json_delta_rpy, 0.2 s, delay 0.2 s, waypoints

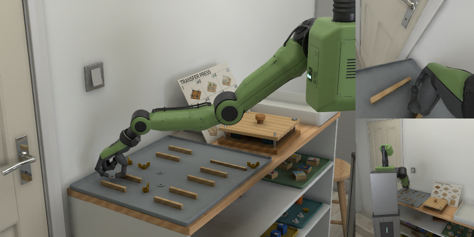R 713 -249 19, 0 0 -100, 98 -21 0, 10, tips 18 29 106, 18 64 108, 6 43 66, -10 41 59. Base. Camera 631 1408 766, -8 -95 -31, -100 9 -2

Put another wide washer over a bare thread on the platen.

{"arm": {"position": {"x": -0.4, "y": 0.2, "z": 23.8}, "rotation": {"roll": -0.3, "pitch": 0.1, "yaw": 0.4}, "grip": 0.06, "thumb": {"thumb_x": -0.1, "thumb_y": 1.2, "thumb_z": -1.0}, "index": {"index_x": 0.1, "index_y": -2.8, "index_z": -1.1}, "middle": {"middle_x": 0.0, "middle_y": 0.0, "middle_z": 0.4}, "ring": {"ring_x": 0.0, "ring_y": 0.0, "ring_z": -0.1}}}
